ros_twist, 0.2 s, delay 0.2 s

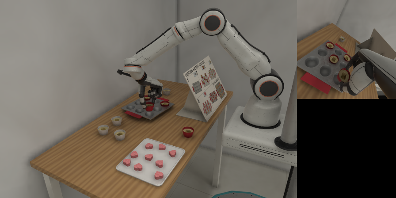R 638 40 968, 0 0 -100, -15 -99 0, 33, tips 21 28 176, 21 103 178, 9 62 94, -14 59 84, -31 58 76. Base. Camera -13 1084 1558, 48 -77 -42, -86 -51 -4

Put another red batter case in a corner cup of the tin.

twist: {linear: {x: 0.002, y: -0.001, z: -0.092}, angular: {x: 0.00, y: 0.00, z: 0.05}}
gripper: {position: 0.018}
thumb: {thumb_x: 0.000, thumb_y: 0.000, thumb_z: 0.000}
index: {index_x: 0.000, index_y: 0.000, index_z: 0.000}
middle: {middle_x: 0.000, middle_y: 0.000, middle_z: 0.000}
ring: {ring_x: 0.000, ring_y: 0.000, ring_z: 0.000}
little: {little_x: 0.000, little_y: 0.000, little_z: 0.000}
cmd_vel: {linear: {x: 0.000, y: 0.000}, angular: {z: 0.00}}
